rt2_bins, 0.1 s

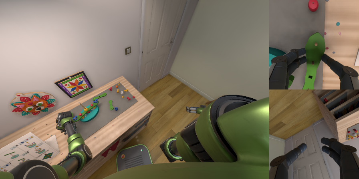R 316 -596 210, 62 16 -76, -1 98 20, 35, tips 0 -27 146, 12 25 147, -12 26 147. L 463 500 68, 2 1 -100, -30 95 0, 33, tips 0 25 145, 12 -26 147, -12 -24 147. Base. Camera 105 -19 963, 58 -16 -80, -26 -97 0

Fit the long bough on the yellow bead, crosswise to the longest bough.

0 128 128 128 128 128 128 184 128 128 128 128 128 128 128 128 128 128 124 143 131 114 153 218 128 128 128 128 128 128 128 128 128 128 128 128
